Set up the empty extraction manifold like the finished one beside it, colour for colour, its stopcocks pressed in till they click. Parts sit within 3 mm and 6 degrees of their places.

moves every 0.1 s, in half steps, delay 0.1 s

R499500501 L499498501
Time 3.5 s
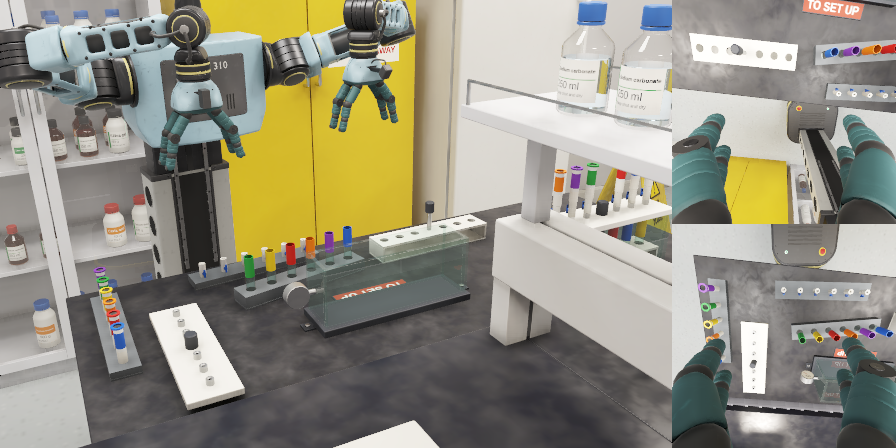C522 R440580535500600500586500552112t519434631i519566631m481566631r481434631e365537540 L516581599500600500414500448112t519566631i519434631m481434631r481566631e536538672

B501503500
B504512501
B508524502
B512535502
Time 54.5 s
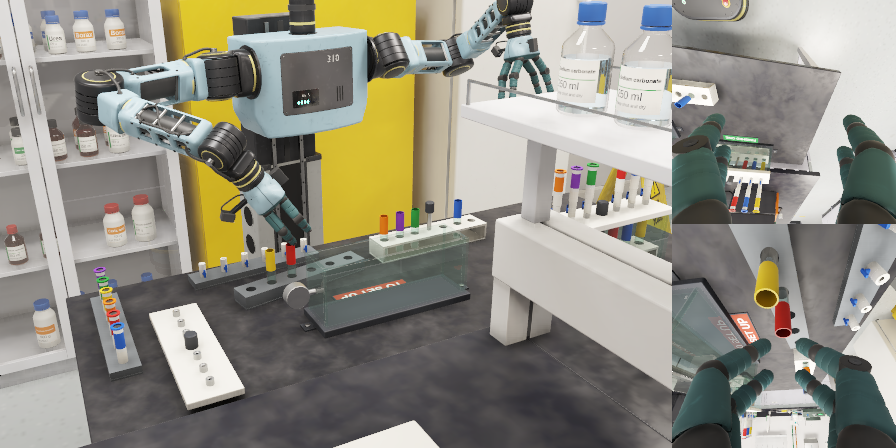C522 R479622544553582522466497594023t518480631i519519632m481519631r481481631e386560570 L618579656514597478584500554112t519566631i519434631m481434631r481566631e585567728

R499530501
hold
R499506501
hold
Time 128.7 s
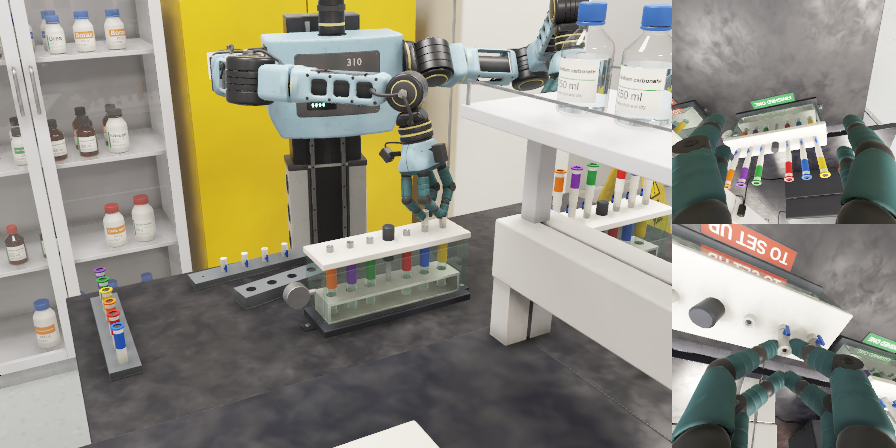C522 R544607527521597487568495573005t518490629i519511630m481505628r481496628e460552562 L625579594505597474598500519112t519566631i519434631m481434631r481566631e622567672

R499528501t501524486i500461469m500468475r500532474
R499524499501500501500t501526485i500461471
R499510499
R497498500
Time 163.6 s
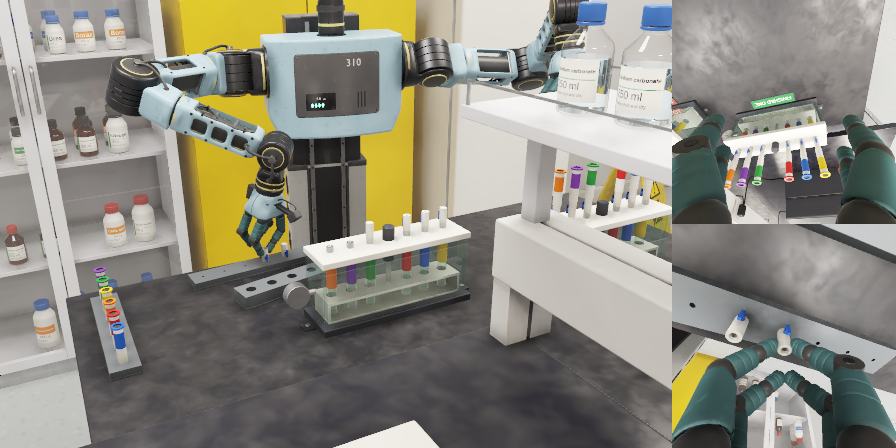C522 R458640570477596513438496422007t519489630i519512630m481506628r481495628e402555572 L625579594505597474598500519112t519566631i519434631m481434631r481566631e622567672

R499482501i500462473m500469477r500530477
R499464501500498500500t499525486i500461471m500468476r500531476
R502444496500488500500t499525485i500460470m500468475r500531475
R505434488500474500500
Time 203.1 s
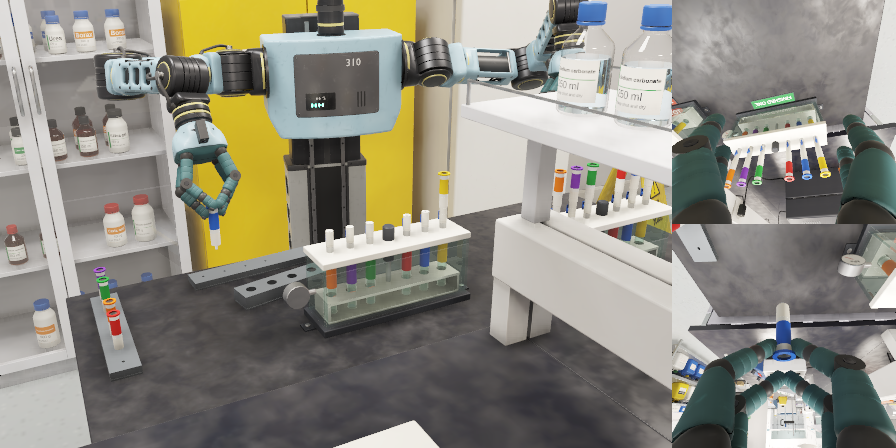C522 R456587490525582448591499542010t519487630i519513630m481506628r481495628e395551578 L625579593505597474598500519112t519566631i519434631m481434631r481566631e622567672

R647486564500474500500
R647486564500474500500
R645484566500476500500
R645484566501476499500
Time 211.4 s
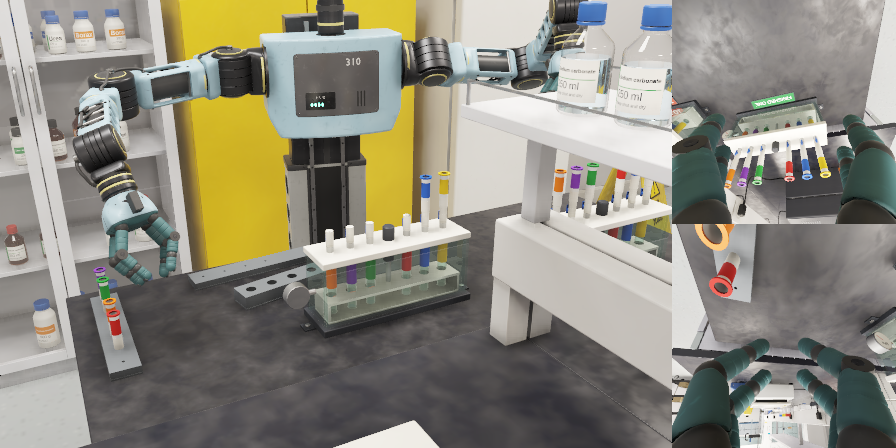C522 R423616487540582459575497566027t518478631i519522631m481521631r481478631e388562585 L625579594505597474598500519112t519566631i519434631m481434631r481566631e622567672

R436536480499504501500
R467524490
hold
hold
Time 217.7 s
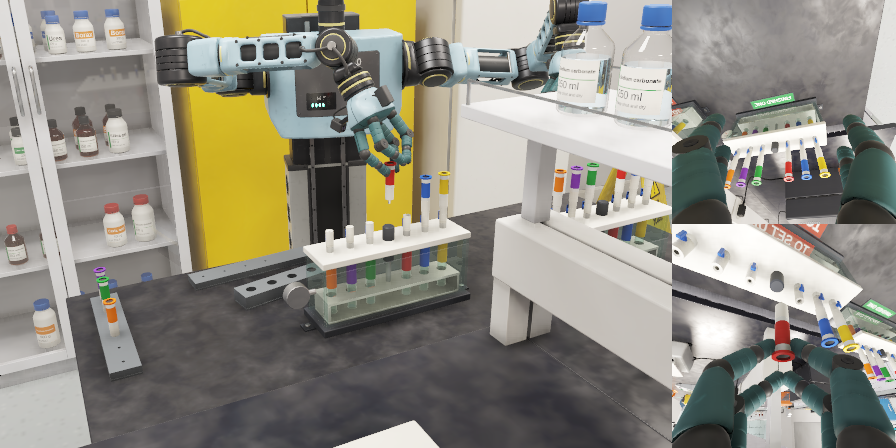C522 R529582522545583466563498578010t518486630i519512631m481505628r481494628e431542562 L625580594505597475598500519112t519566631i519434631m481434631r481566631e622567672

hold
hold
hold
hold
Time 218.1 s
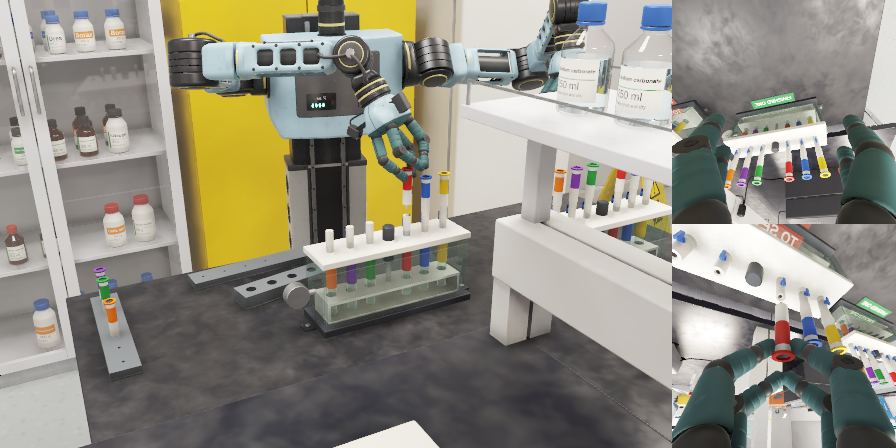C522 R534585524546582466562497578010t518486630i519512631m481505628r481494628e435543561 L625579594505597474598500519112t519566631i519434631m481434631r481566631e622567672

R499504501t500515494i500477488m500486492r500515492
R497512500t500523488i500466478m500475483r500526483
R496520501t500527485i500462472m500470478r500530478
R496526501i500461472
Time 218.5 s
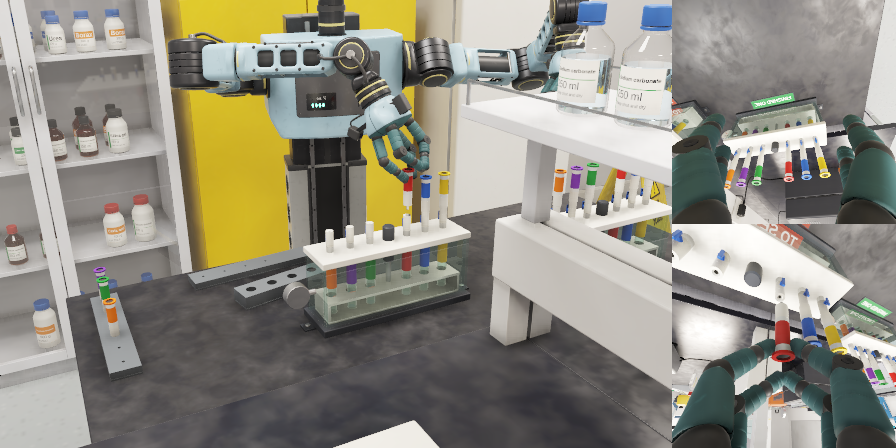C522 R535586524546582466562497578009t518487630i519512631m481505628r481495628e435544561 L625579594505597474598500519112t519566631i519434631m481434631r481566631e622567672

R496528501i500461471m500470477
R496526501
R497522503
R497524500
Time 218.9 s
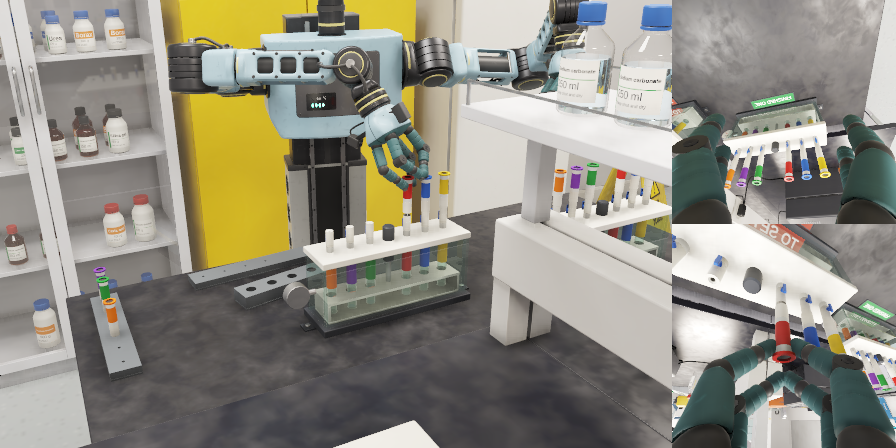C522 R534589524546582466562497578008t518487630i519512631m481505628r481495627e434546561 L625579594505597474598500519112t519566631i519434631m481434631r481566631e622567672

R499520499
hold
R497506500
R497500500
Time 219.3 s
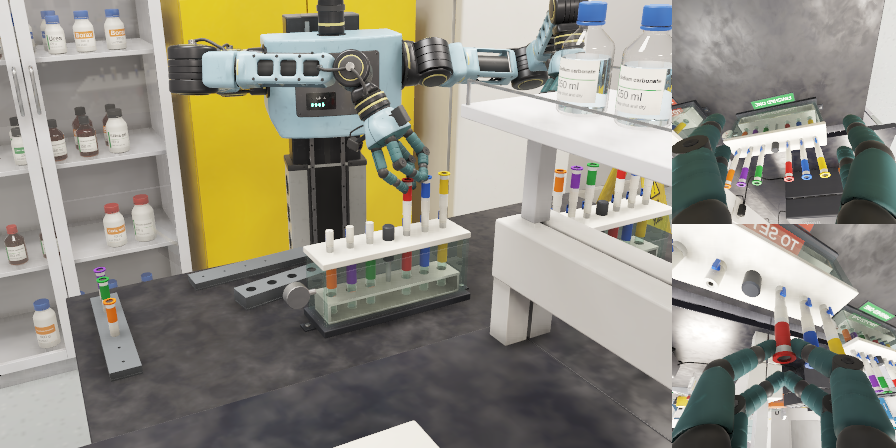C522 R534591524546582466562497578008t518488630i519512631m481505628r481495627e434546561 L625579594505597474598500519112t519566631i519434631m481434631r481566631e622567672

hold
hold
R499500501
hold
hold
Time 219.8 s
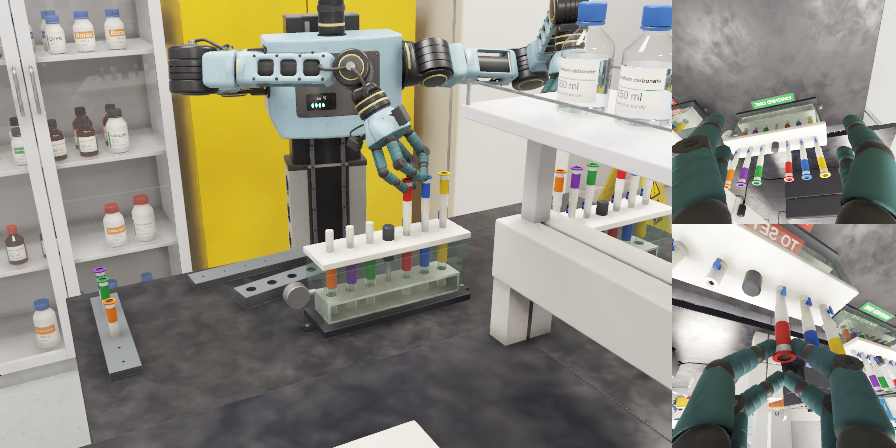C522 R534591524546582466562497578008t518487630i519512631m481505628r481495627e434546561 L625579594505597474598500519112t519566631i519434631m481434631r481566631e622567672

hold
Rt500514494i500478488m500484490r500516490
Rt499500500i500499500m500501500r500501500
Rt500498500i500502500m500502500r500498500
Rt500496500i500504500m500504500r500496500
Rt501493500i500508500m500509501r500490501
Rt501491501i500508500m500511502r500489502
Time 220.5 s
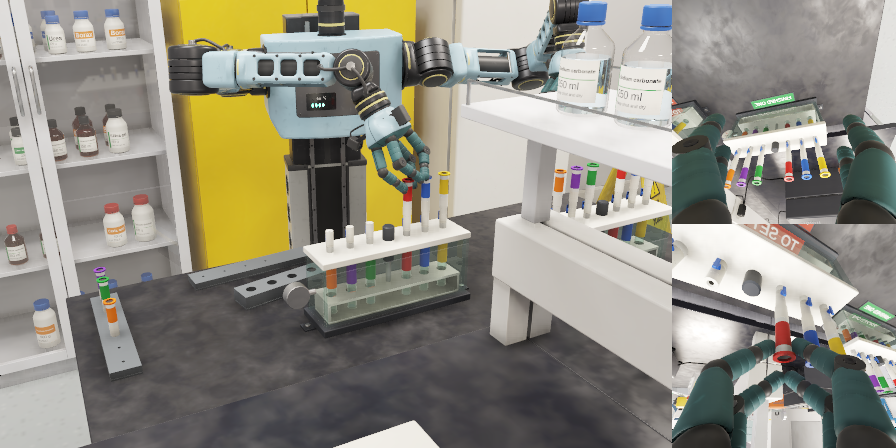C522 R534591524546582466562497578014t518485630i519515631m481508628r481493628e434546561 L625579594505597474598500519112t519566631i519434631m481434631r481566631e622567672

Rt501495501i500506500m500511502r500489502
Rt500499501i500502500m500508502r500492502
hold
hold
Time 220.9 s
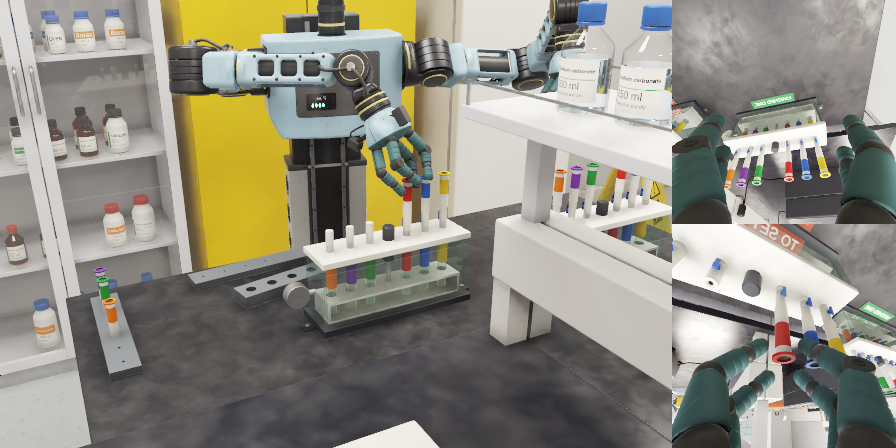C522 R535591524546582466562497578028t519478631i519522631m481519630r481482630e434546561 L625579594505597474598500519112t519566631i519434631m481434631r481566631e622567672

hold
R496498501
hold
hold
R496498501
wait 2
R497500503
hold
R497490503
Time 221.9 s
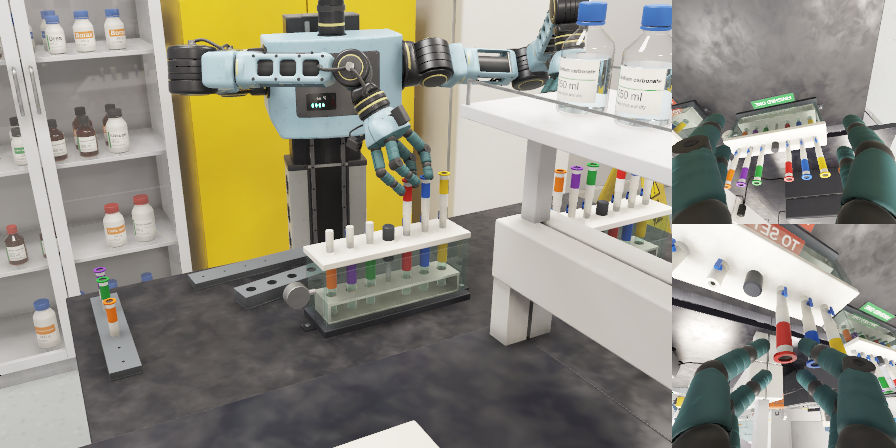C522 R534591524546582466562497578027t518479631i519522631m481521631r481479631e434546561 L625579594505597474598500519112t519566631i519434631m481434631r481566631e622567672

R497472503
R496452501500502500500
R493438501e501468507
R467446500500504500500
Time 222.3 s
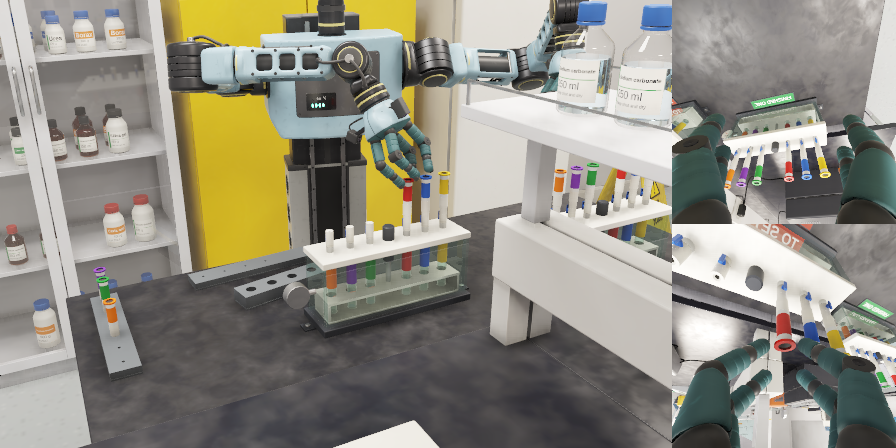C522 R534586524546582466562497578027t518479631i519522631m481521631r481479631e434545561 L625579594505597474598500519112t519566631i519434631m481434631r481566631e622567672

R428472498503508503500
R390502494504514504500
R363524492507518505500
R349538491508520506500
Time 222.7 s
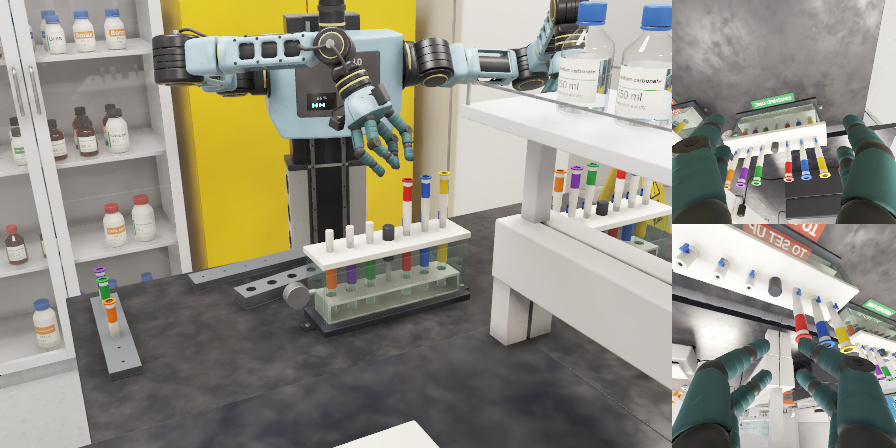C522 R523582523543583465566497575027t518479631i519522631m481521631r481479631e427542563 L625580594505597474598500519112t519566631i519434631m481434631r481566631e622567672

R345546492508522509500e392520541
R343550493508522509500e396520548
R343548493509524510500e402524553
R342550492511524509500e408526559
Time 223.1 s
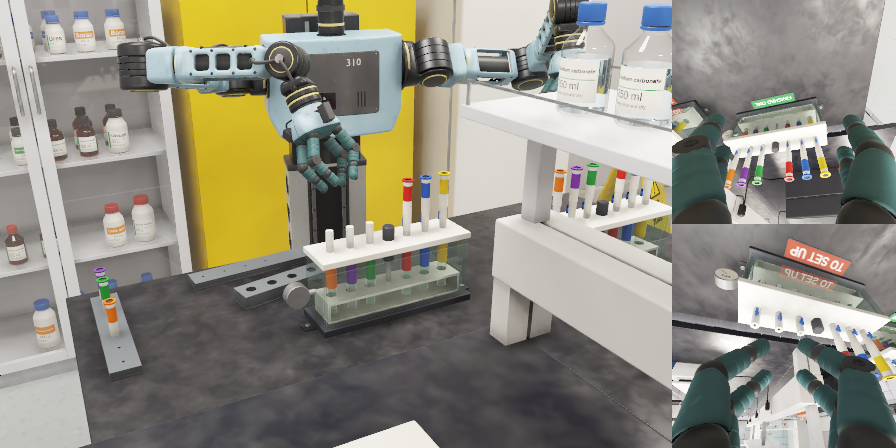C522 R498589521536586463575497566027t518479631i519522631m481521631r481479631e409545569 L625579594505597474598500519112t519566631i519434631m481434631r481566631e622567672

R340550490511526509500e416526562
R340550490512526508500e420528567
R340548490512526508500e431524567
R342550492512526508500 Le500496500
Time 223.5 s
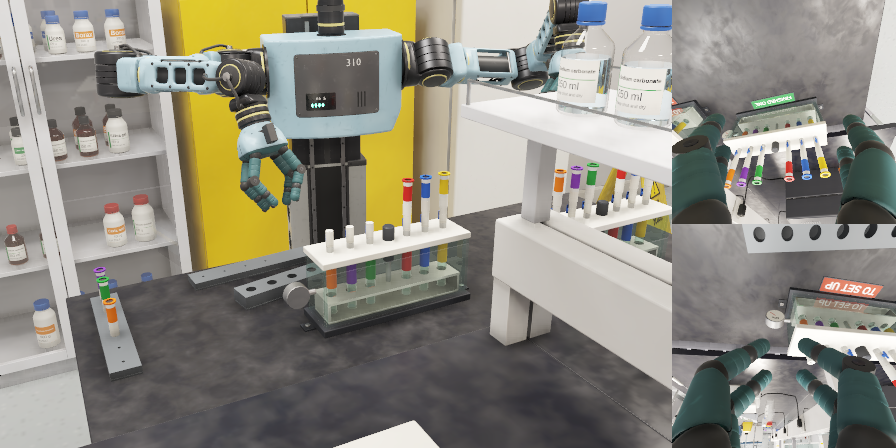C522 R472597519527589464584497555027t518479631i519522631m481521631r481479631e394550579 L625579594505597474598500519112t519566631i519434631m481434631r481566631e622567672

R343548491511526509500
R343548491511526506500
R342550492511526506500
R342550492511526506500
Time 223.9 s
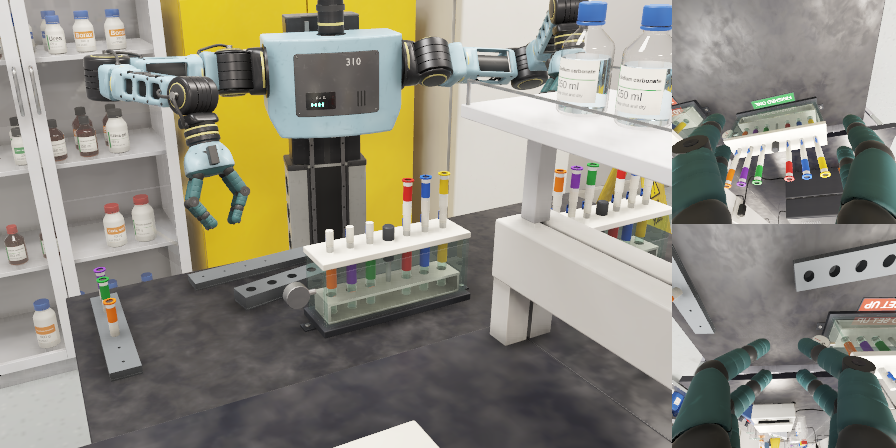C522 R446605517519592467591497542026t518479631i519522631m481521631r481479631e384553590 L625579594505597474598500519112t519566631i519434631m481434631r481566631e622567672

R342548492511524506500
R343548491511524506500
R343546491510522505500
R347546492510522505500
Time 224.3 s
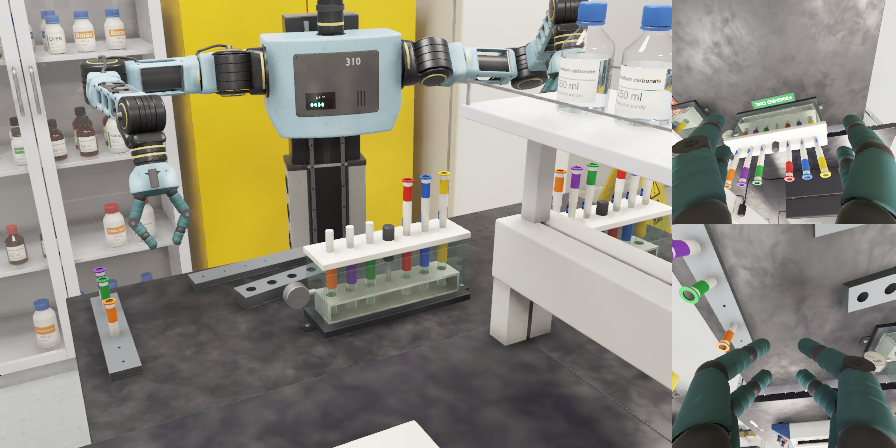C522 R421613515512595471596497529026t518479631i519522631m481521631r481479631e379557599 L625579594505597474598500519112t519566631i519434631m481434631r481566631e622567672

R356544493508520503500
R380542495507516505500
R414540497506512503500
R448532499
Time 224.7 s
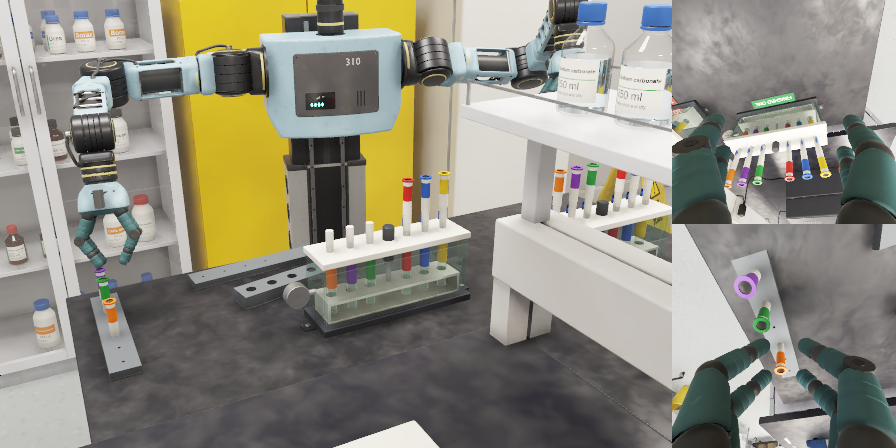C522 R398621514508596474598497519026t518479631i519522631m481521631r481479631e378558602 L625579594505597474598500519112t519566631i519434631m481434631r481566631e622567672

hold
R490508501
hold
hold
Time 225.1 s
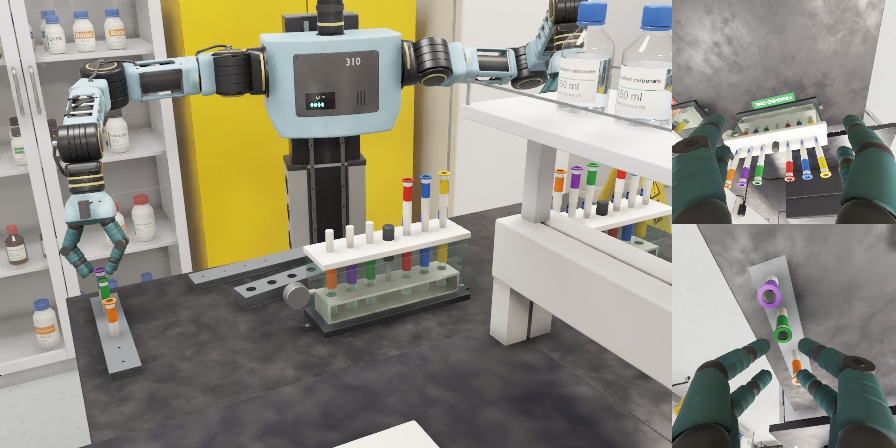C522 R394624513507597475598497517026t518479631i519522631m481521631r481479631e378559602 L625579593505597474598500519112t519566631i519434631m481434631r481566631e622567672

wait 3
R501498501
hold
R503498500
R501498501
hold
hold
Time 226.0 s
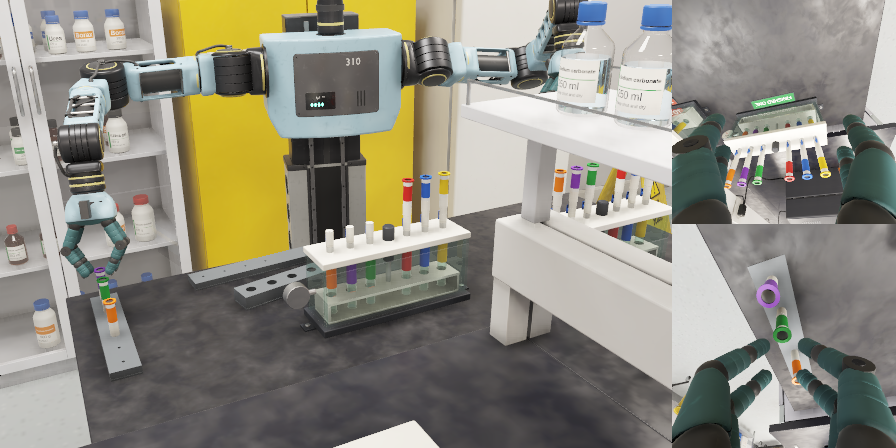C522 R394624513507597475599497517026t518479631i519522631m481521631r481479631e378559602 L625579594505597474598500519112t519566631i519434631m481434631r481566631e622567672

R500510500499500501500
R500520497
R500530497
R500534497
R500534500
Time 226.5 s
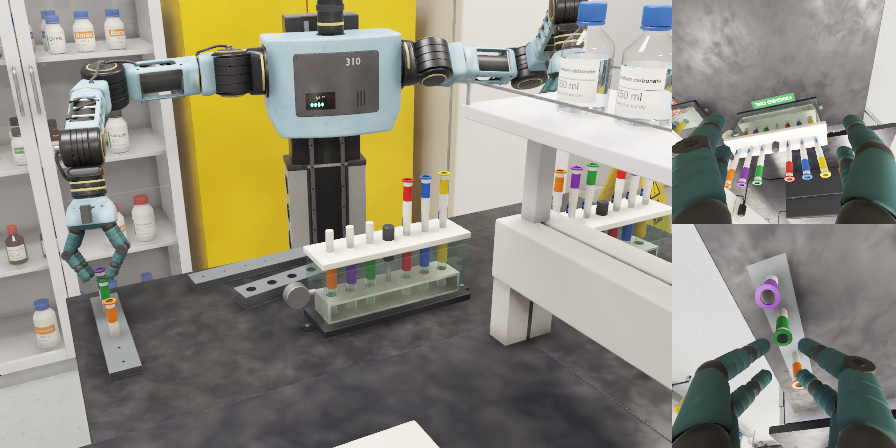C522 R394627513506597475599498517026t518479631i519522631m481521631r481479631e378559601 L625579594505597474598500519112t519566631i519434631m481434631r481566631e622567672

R499530501
R500520503
hold
hold
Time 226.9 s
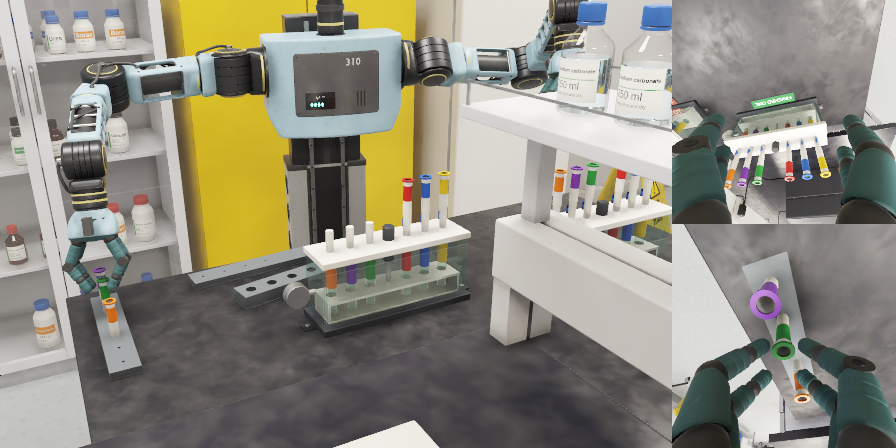C522 R394632512506597475599498517026t518479631i519522631m481521631r481479631e379560600 L625579594505597474598500519112t519566631i519434631m481434631r481566631e622567672

hold
hold
Rt500510500i500489500m500490500r500510500
Rt500504499i500495499m500496499r500504499
Rt500504500i500496500m500497500r500503500
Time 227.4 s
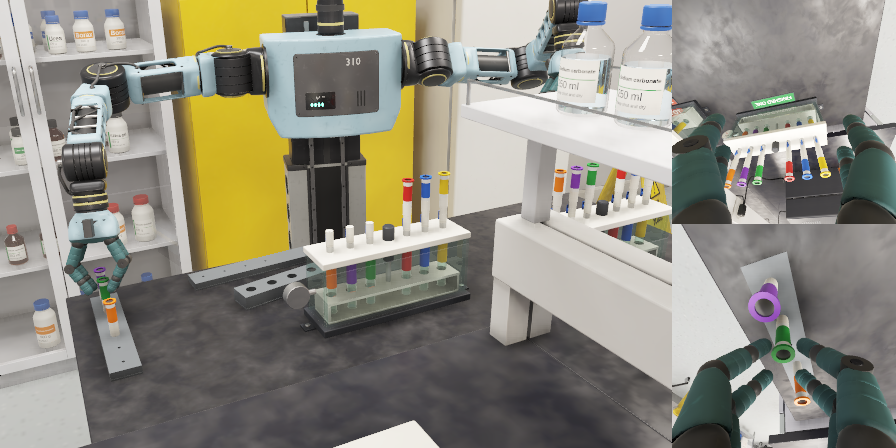C522 R394632512506597475599498517018t518483631i519518631m481518631r481483631e379560600 L625579594505597474598500519112t519566631i519434631m481434631r481566631e622567672

Rt500505500i500495500m500496500r500504500
Rt500504501r500503501
Rt500504500
Ri500497499m500499500r500501500
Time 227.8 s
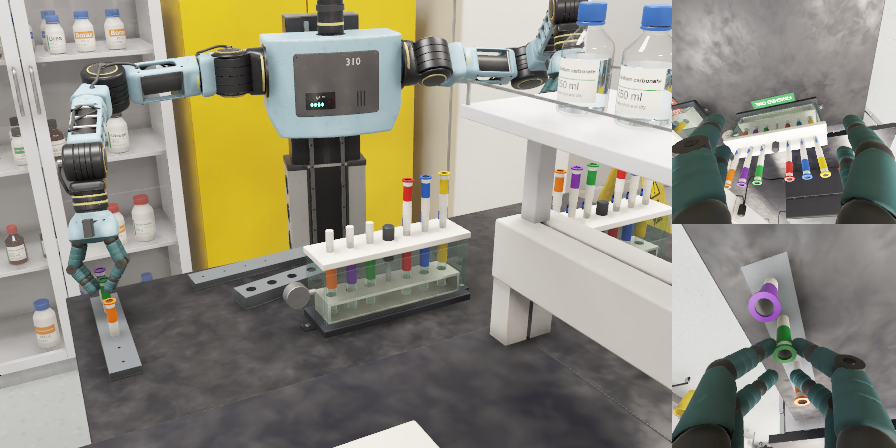C522 R394632512506597475599498517012t518486632i519515632m481513631r481486631e379560600 L625579594505597474598500519112t519566631i519434631m481434631r481566631e622567672

Rt500507497i500490496m500493497r500508497
Rt500512494i500482492m500486493r500515493
Rt500514494i500479490m500483492r500517492
R500488503m500488494r500512494
R500472503i500478490m500489495r500511495
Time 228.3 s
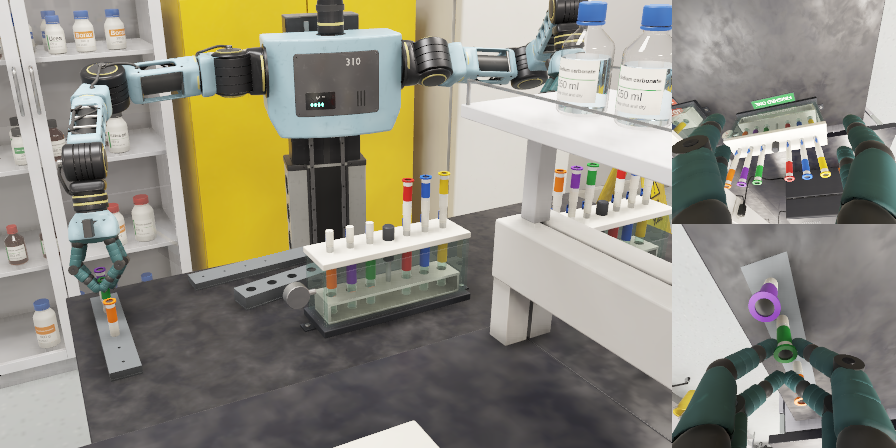C522 R394632512506597475599498517010t518488631i519514631m481506628r481494628e379560600 L625579593505597474598500519112t519566631i519434631m481434631r481566631e622567672

R507448502
R523428501
R552418501500502500500
R593422502500504500500
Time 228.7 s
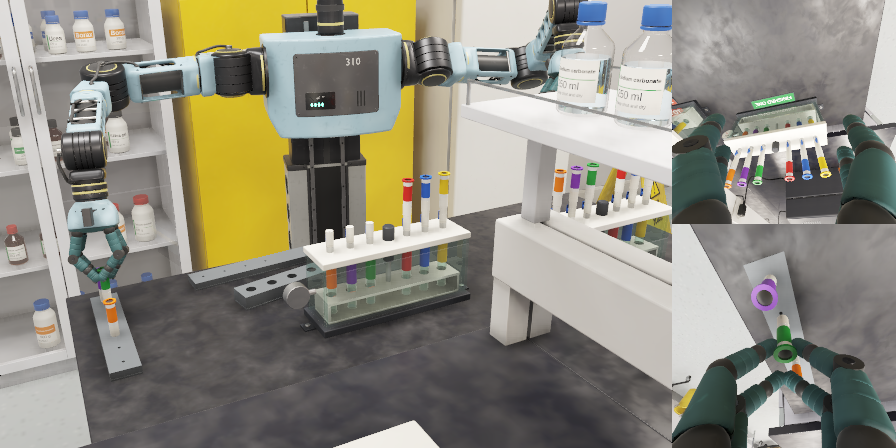C522 R395626513506596474599498517009t518488631i519514631m481506628r481494628e378559601 L625579594505597474598500519112t519566631i519434631m481434631r481566631e622567672

R626432502500506500500
R646442503500508500500e524480454 Le501500499
R653448502500508500500e530476443
R654452504500508500500e539472435
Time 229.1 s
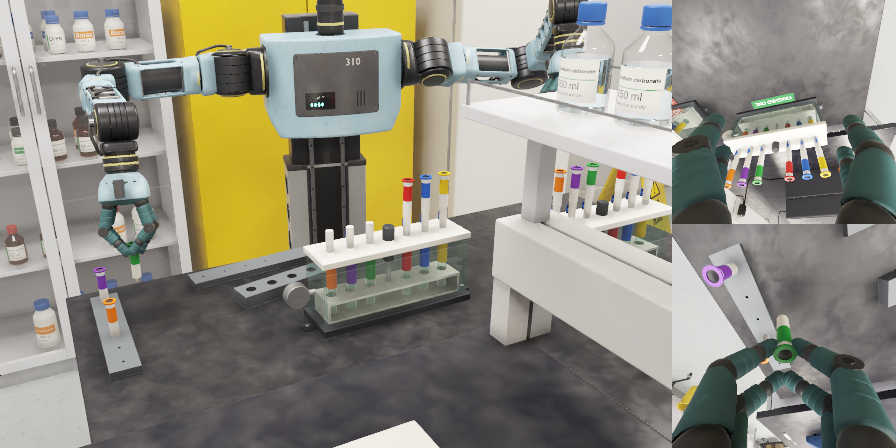C522 R413614513505596474599498514009t518488631i519514631m481506628r481494628e380557597 L625579594505597474598500519112t519566631i519434631m481434631r481566631e622567672

R656454505501510499500
R656454505501510499500
R657452504499510499500
R657454504499508499500e578470422
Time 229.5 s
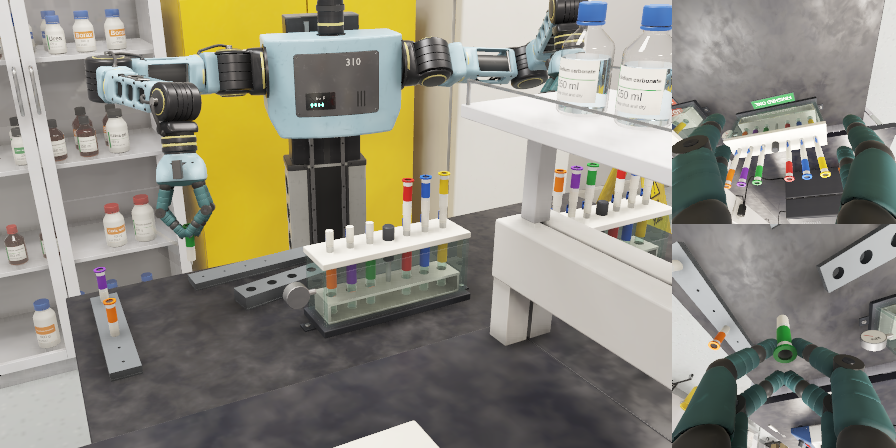C522 R438606513503597474600499508009t518488631i519514631m481506628r481494628e387553586 L625579594505597474598500519112t519566631i519434631m481434631r481566631e622567673

R657454504499508499500e592462423
R656454505500508497500
R656452505499508499500
R656452505499510499500
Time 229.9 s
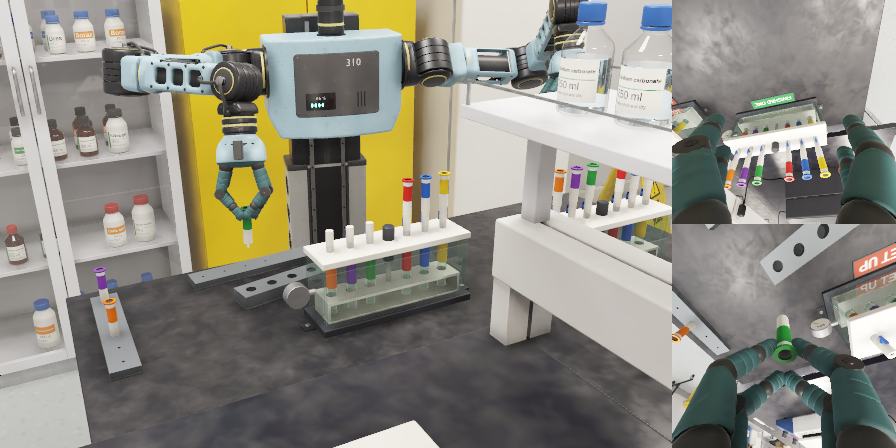C522 R464599513502596474600499503009t518488631i519514631m481506628r481494628e401547573 L625579594505597475598500519112t519566631i519434631m481434631r481566631e622567672

R656454505499510499500
R656454505499508499500e637470457
R653456505499506499500e642472469
R644458505499506499500e640474482
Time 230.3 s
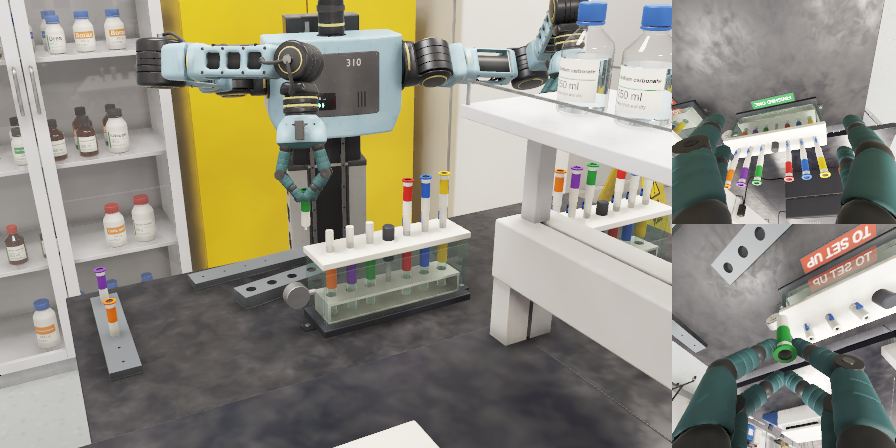C522 R490591514501596474600499498009t518488631i519514631m481506628r481494628e422543564 L625579594505597475598500519112t519566631i519434631m481434631r481566631e622567672

R620470505
R588486505499504499500
R554498503
R525504501
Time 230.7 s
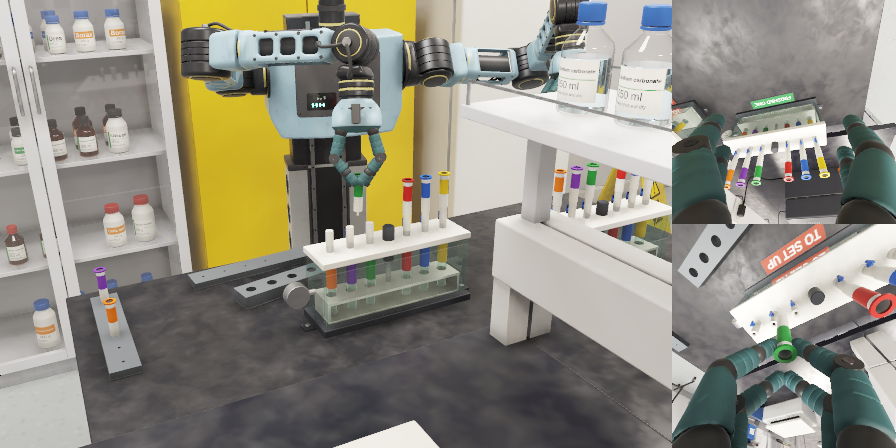C522 R511586514500597474600499495009t518488631i519514631m481506628r481494628e442539562 L626580594505597474598500519112t519566631i519434631m481434631r481566631e622567673

hold
hold
hold
hold
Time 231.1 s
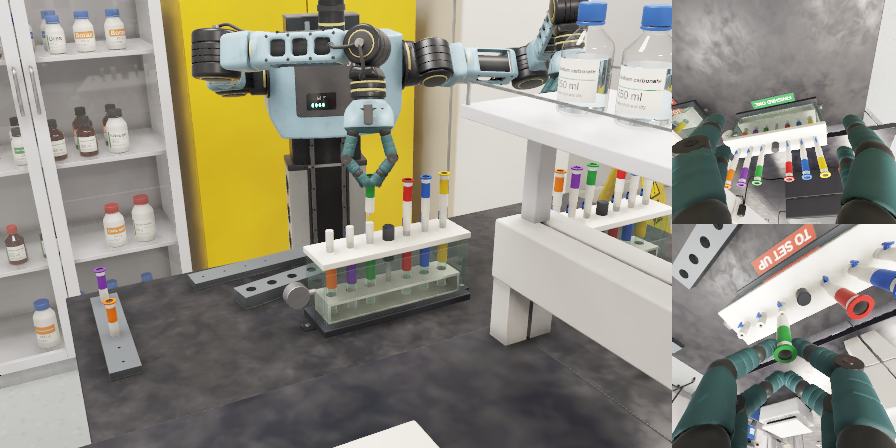C522 R515587514500596473600498494009t518488631i519514631m481506628r481494628e446540562 L625579594505597474598500519112t519566631i519434631m481434631r481566631e622567673

hold
hold
R494498503
hold
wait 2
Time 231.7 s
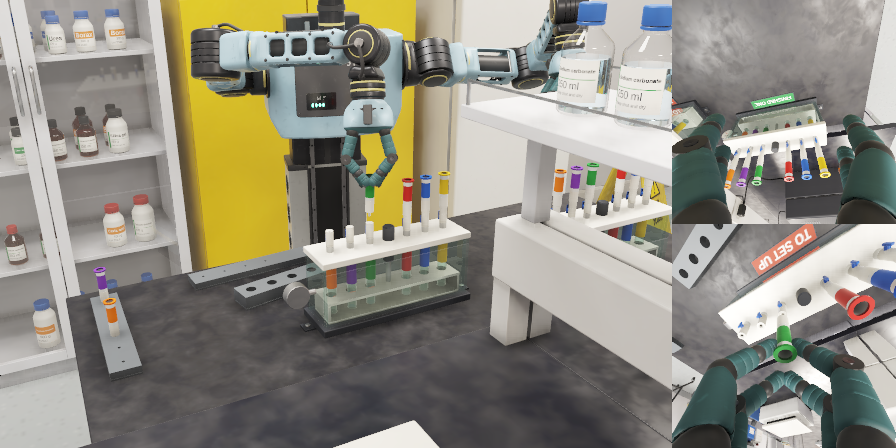C522 R514587514500596473600498494009t518488631i519514631m481506628r481494628e445540562 L625579594505597474598500519112t519566631i519434631m481434631r481566631e622567673

R493504498500502497500t500515493i500475487m500486492r500514492
R492510497500502494500t500520490i500469481m500479487r500520487
R492520497i500468480r500521486
R494526500t500521489i500467479m500478486r500522486
R499528501500500497500t500522489i500466479m500477485r500523485
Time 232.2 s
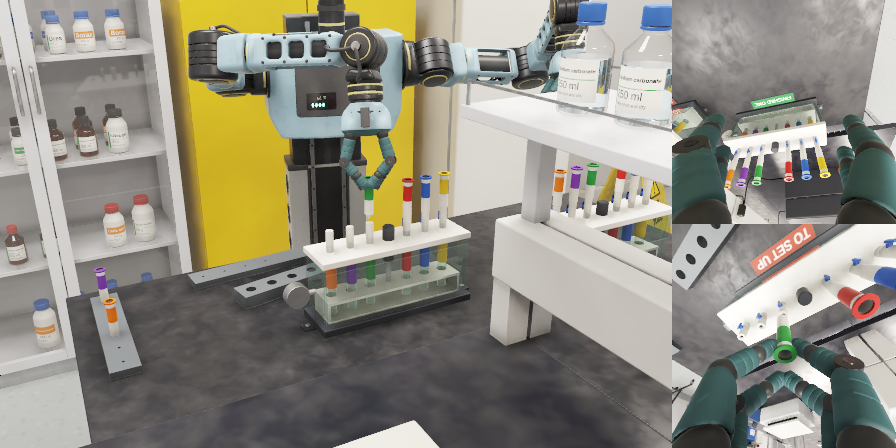C522 R514588514502596474600496493009t518488631i519513631m481505628r481495628e444541562 L625579594505597474598500519112t519566631i519434631m481434631r481566631e622567673

R499524501t500522488i500465478m500476484r500524484
R497520503t500523488
R496524501i500465477
Rt501523487i500463475m500474482r500526482
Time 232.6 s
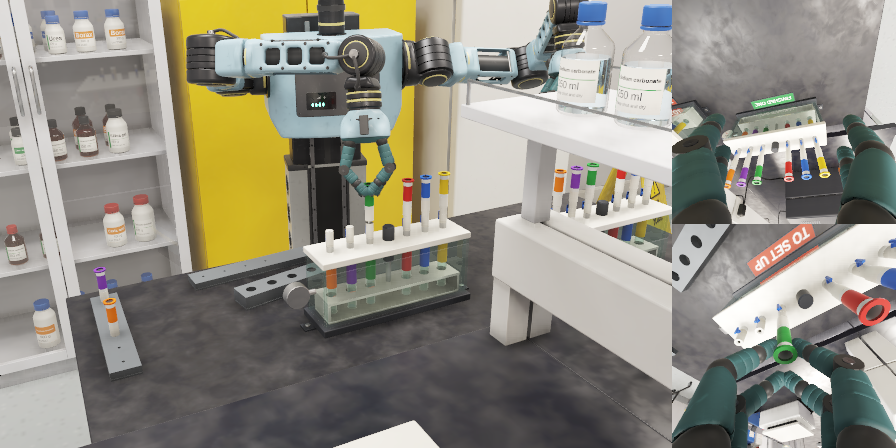C522 R514591514503596474600495493008t518489630i519513631m481505628r481495628e443542561 L625579594505597474598500519112t519566631i519434631m481434631r481566631e622567673

hold
R499506499t501524487r500526481
R497500500t500525486i500461472m500472479r500528479
R497498500t500526486i500460471m500471478r500529478
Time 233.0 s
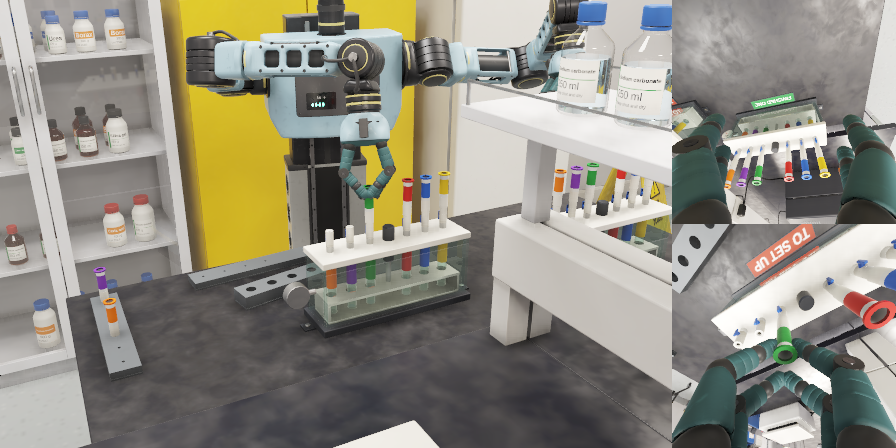C522 R514592514503597474600495493008t519489630i519513631m481505628r481495628e443543561 L625579594505597474598500519112t519566631i519434631m481434631r481566631e622567672

R497498500t500527485i500460470r500530477
Rm500470477
hold
hold
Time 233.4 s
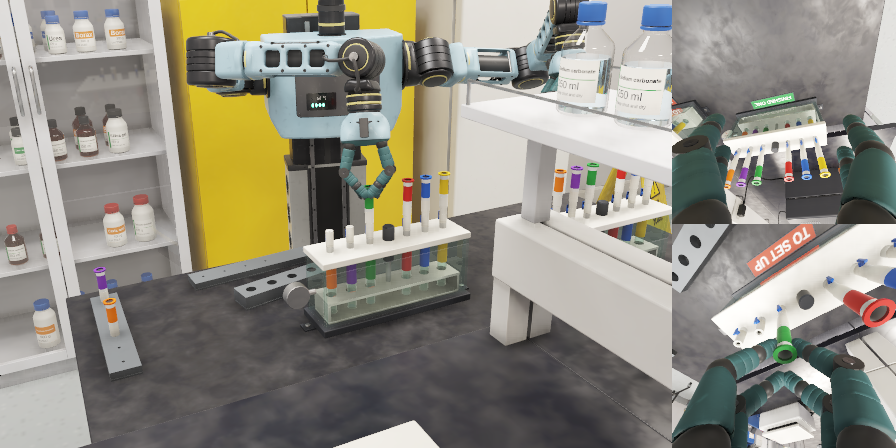C522 R514592514503597474600495493008t518488630i519513631m481505628r481495628e443543561 L625579594505597474598500519112t519566631i519434631m481434631r481566631e622567672

Rt500514494i500477489m500484491r500516491
Rt500500499i500500499m500501500r500501500
Rt500498500i500502500m500502500r500498500
Rt500496500i500504500m500504500r500496500
Rt500492500i500507500m500509501r500490501
Rt500491500i500508500m500511502r500489502
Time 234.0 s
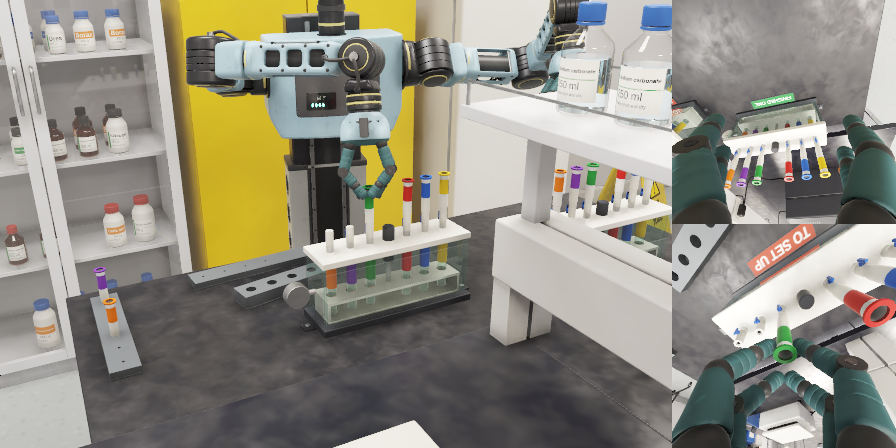C522 R514592514503596474600495493015t518485630i519516631m481508628r481492628e443543561 L625579594505597474598500519112t519566631i519434631m481434631r481566631e622567673

Rt500494500i500505500m500511502r500489502
Rt500498501i500502500m500508502
Rr500495501
hold
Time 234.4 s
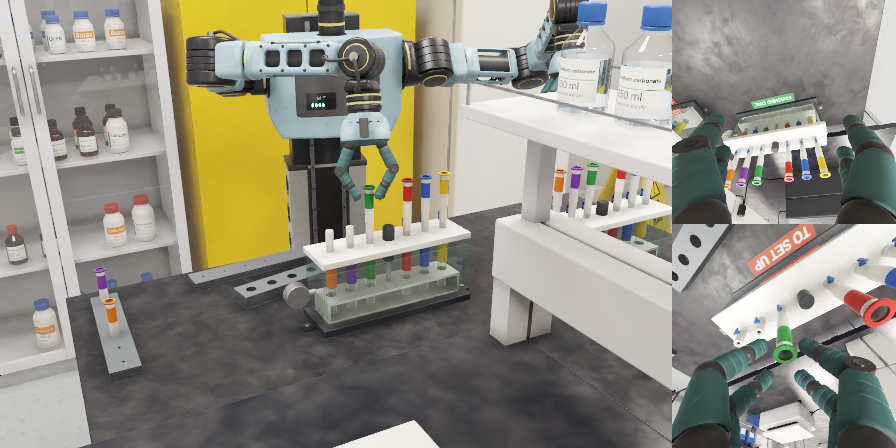C522 R514592514503596474600495493028t518478631i519522631m481519630r481481630e443543561 L625579594505597474598500519112t519566631i519434631m481434631r481566631e622567673

hold
Rm500501500
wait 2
R497482503
R497462503
R494442503
